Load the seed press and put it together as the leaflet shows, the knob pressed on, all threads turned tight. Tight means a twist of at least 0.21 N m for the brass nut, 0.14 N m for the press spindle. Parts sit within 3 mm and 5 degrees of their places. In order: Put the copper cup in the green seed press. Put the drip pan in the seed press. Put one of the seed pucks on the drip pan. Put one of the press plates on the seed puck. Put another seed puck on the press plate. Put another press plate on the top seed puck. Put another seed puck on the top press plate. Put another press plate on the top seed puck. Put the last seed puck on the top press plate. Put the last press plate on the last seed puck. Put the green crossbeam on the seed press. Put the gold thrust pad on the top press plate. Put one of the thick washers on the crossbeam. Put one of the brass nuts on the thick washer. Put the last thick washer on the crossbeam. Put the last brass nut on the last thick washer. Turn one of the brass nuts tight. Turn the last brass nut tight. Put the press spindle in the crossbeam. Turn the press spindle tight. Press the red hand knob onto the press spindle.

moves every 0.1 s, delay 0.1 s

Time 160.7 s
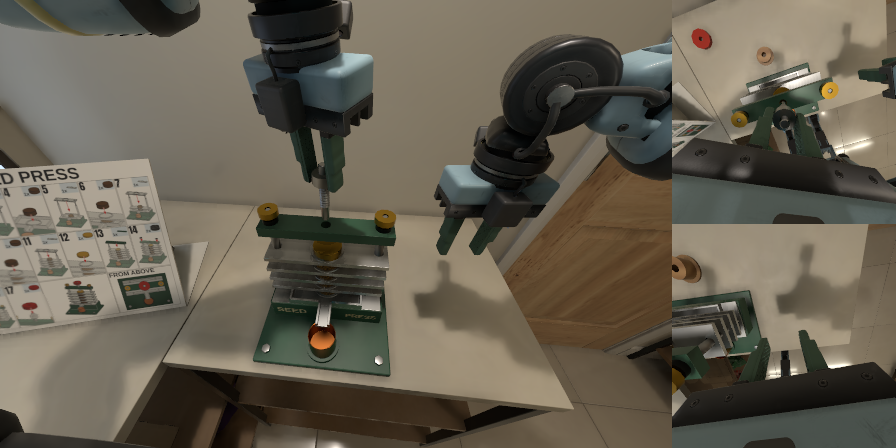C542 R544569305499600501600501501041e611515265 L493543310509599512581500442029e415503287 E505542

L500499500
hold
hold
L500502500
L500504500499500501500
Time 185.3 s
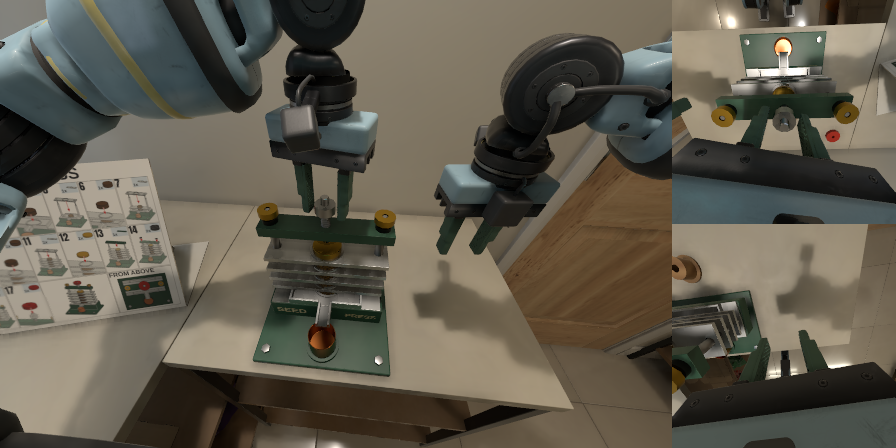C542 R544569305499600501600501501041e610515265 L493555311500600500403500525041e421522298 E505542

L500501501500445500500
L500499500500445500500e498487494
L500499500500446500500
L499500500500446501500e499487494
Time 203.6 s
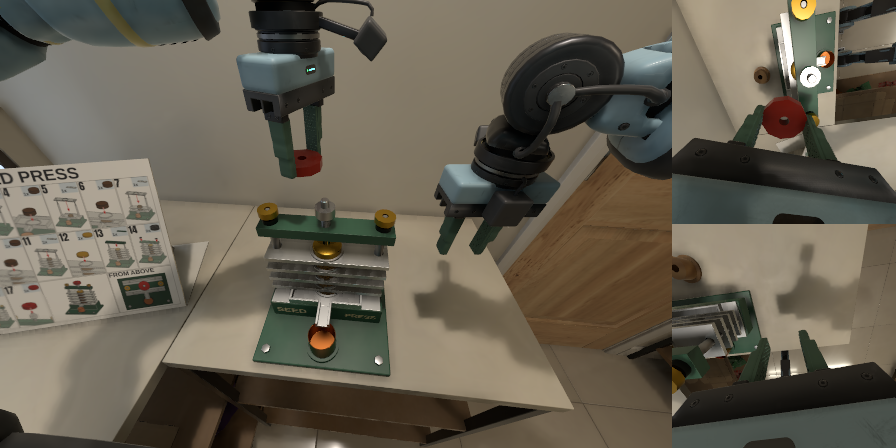C542 R544569305499600501600501501041e610515265 L486543320499600501454500411052e418508291 E505542

L518509474e507497500
L510510486
L503506495
L501502499
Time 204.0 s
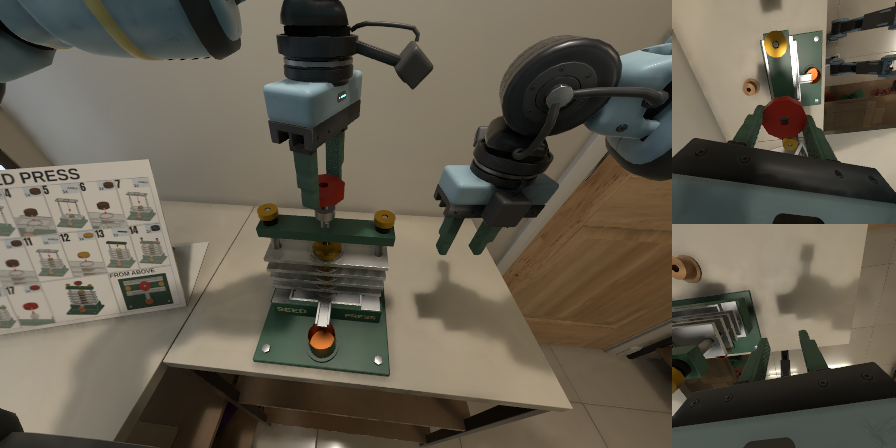C542 R544569305499600501600501501041e610515265 L492547311499600500456499410052e421507291 E505542

L500500500
hold
hold
L500502500
L500505500500501499500
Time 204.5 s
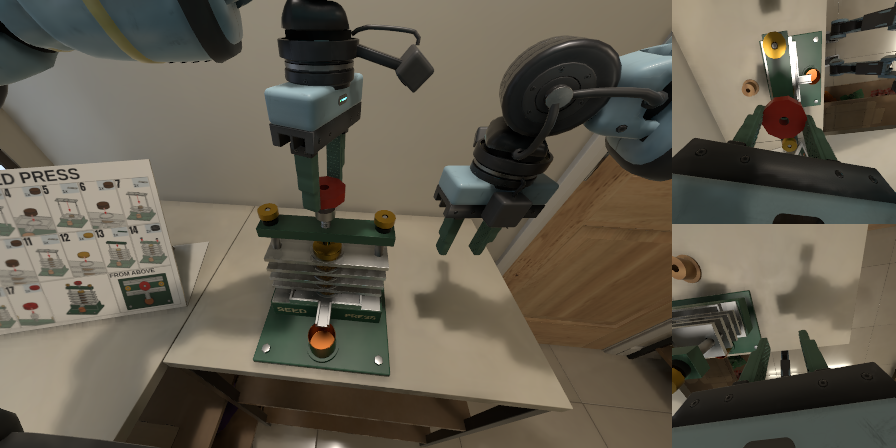C542 R544569305499600501600501501041e610515265 L493547311499600500456499410052e421507291 E505542

L500505500
hold
L500502500
L501502500
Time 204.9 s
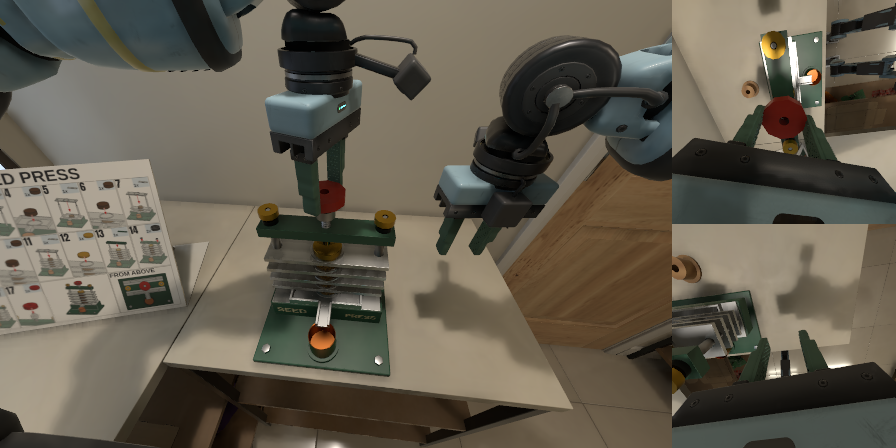C542 R544569305499600501600501501041e611515265 L493549311500600500455500411052e420508292 E505542

L500502500
L500502501
L500502501
L500502500
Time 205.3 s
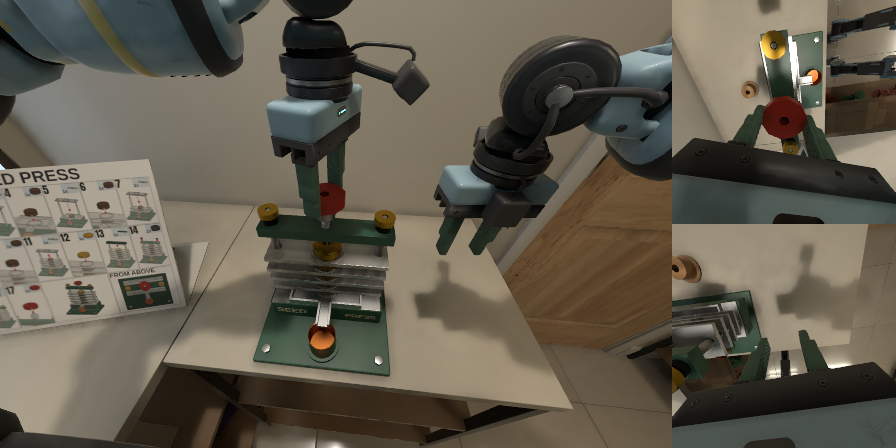C542 R544569305499600501600501501041e611515265 L493550311500600500455500411052e420509292 E505542

hold
hold
hold
L500503500
L500507500
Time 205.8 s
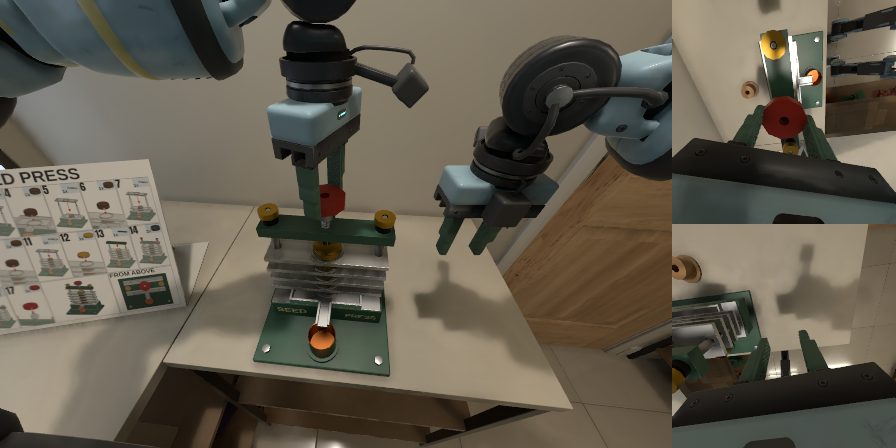C542 R544569305499600501600501501041e610515265 L493551311500600500455500411052e420509292 E505542

L500509500
L500510500
L500514500
L500517500
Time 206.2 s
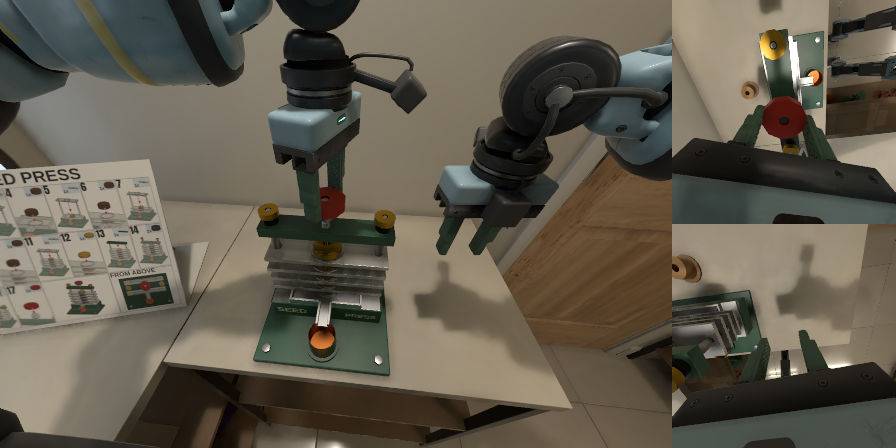C542 R544569306499600501600501501041e611515265 L493552311500600500455500410052e419510293 E505542

hold
hold
L500512501
L500508501
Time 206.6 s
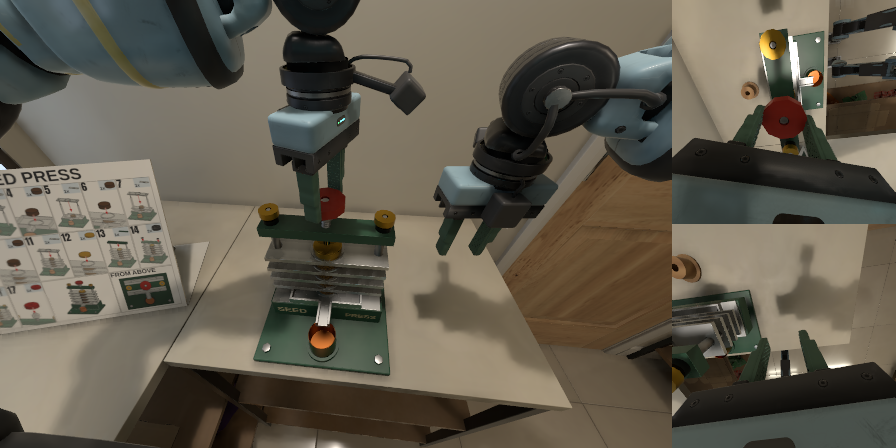C542 R544569306499600501600501501041e611515265 L493552311501600500455501410052e419510293 E505542

L500503501
L500499500e500497498
Le500497498
L500498500
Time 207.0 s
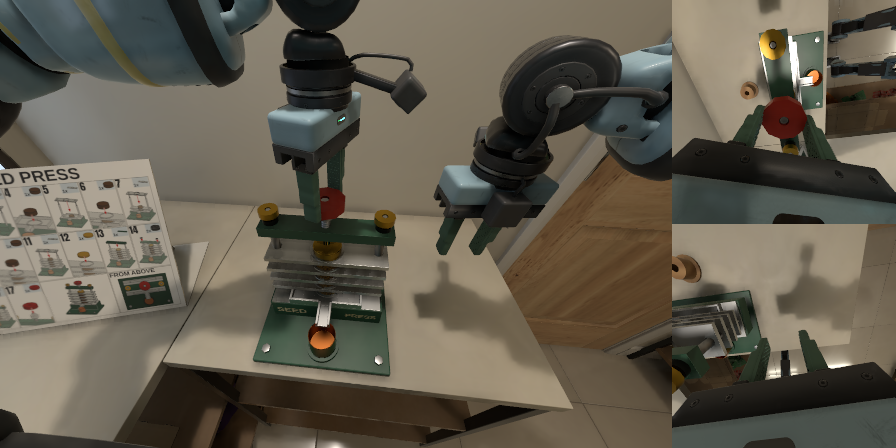C542 R544569305499600501600501501041e611515265 L493552311500600500455500411052e419510292 E505542

hold
hold
L500498500500500500520
hold
hold
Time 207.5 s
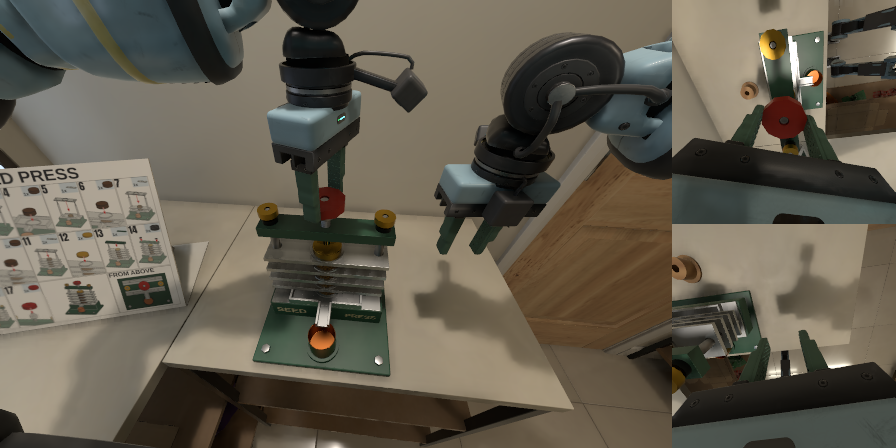C542 R544569305499600501600501501041e610515265 L493551310500600500455500411062e419509292 E505542

L500501500
L499495500
L498484500
L494478501
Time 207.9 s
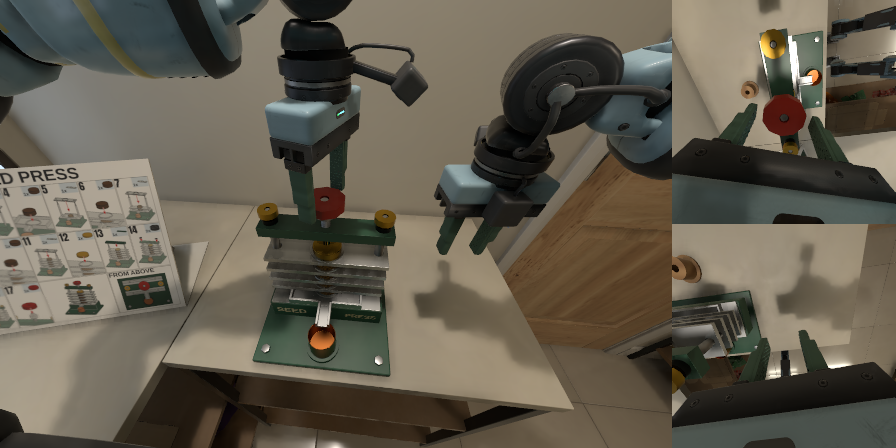C542 R544569305499600501600501501041e610515265 L492549310500600500455500411072e419509292 E505542

L486480502
L474488503e479497493
L461498504e467502492
L454506504e459509491
